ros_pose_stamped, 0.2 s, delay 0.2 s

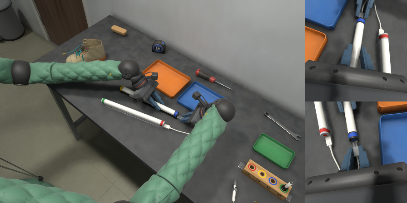R 845 -436 19, -16 63 -76, 97 25 0, 15. L 814 -317 28, 18 -69 -70, -97 -25 0, 21. Camera 343 -743 896, 43 42 -80, 71 -71 0
right_pose: {position: {x: 0.8449, y: -0.4361, z: 0.0188}, orientation: {x: -0.575, y: -0.742, z: -0.211, w: 0.273}}
right_gripper: {position: 0.0149}
left_pose: {position: {x: 0.8145, y: -0.3175, z: 0.0283}, orientation: {x: 0.729, y: -0.566, z: 0.304, w: 0.235}}
left_gripper: {position: 0.0214}

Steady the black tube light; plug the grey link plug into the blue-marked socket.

right_pose: {position: {x: 0.8424, y: -0.4264, z: 0.0195}, orientation: {x: -0.574, y: -0.742, z: -0.211, w: 0.274}}
right_gripper: {position: 0.0000}
left_pose: {position: {x: 0.8150, y: -0.3208, z: 0.0274}, orientation: {x: 0.730, y: -0.566, z: 0.303, w: 0.235}}
left_gripper: {position: 0.0004}
